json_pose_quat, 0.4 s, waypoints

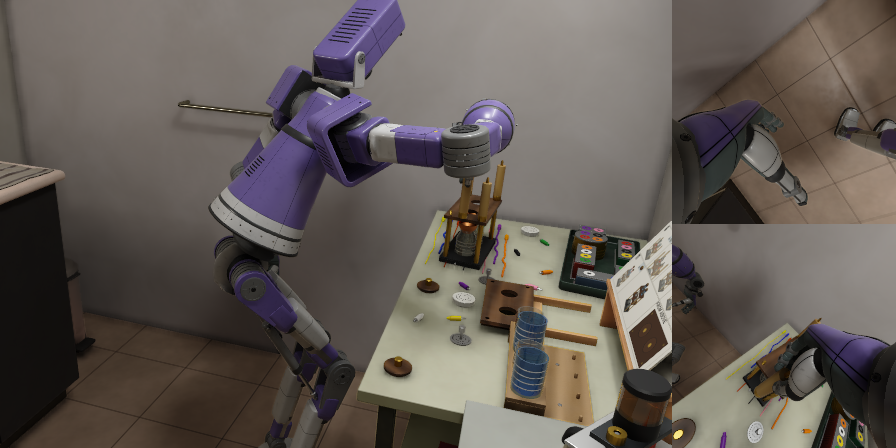R 402 -184 1036, 0 0 -100, 40 92 0, 16, tips 15 29 124, 24 58 126, 6 63 125, -10 42 56. L 17 366 485, -53 -60 -59, -30 -52 80, 96, tips 15 12 123, 21 -106 124, 4 -106 125, -13 -107 122. Base. Camera -553 -1482 1512, 38 85 -37, 92 -39 5
{"right": {"position": [0.402, -0.184, 1.036], "rotation": [0.002, -0.204, -0.979, 0.001], "gripper": 0.016, "thumb": [0.015, 0.029, 0.124], "index": [0.024, 0.058, 0.126], "middle": [0.006, 0.063, 0.125], "ring": [-0.010, 0.042, 0.056]}, "left": {"position": [0.017, 0.366, 0.485], "rotation": [0.411, 0.852, -0.266, -0.183], "gripper": 0.096, "thumb": [0.015, 0.012, 0.123], "index": [0.021, -0.106, 0.124], "middle": [0.004, -0.106, 0.125], "ring": [-0.013, -0.107, 0.122]}, "base": [0.000, 0.000, 0.000]}

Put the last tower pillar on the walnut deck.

{"right": {"position": [0.418, -0.115, 1.039], "rotation": [0.001, -0.077, -0.997, -0.001], "gripper": 0.001, "thumb": [0.016, 0.047, 0.119], "index": [0.022, 0.048, 0.122], "middle": [0.006, 0.054, 0.122], "ring": [-0.010, 0.043, 0.056]}, "left": {"position": [0.017, 0.365, 0.485]}}
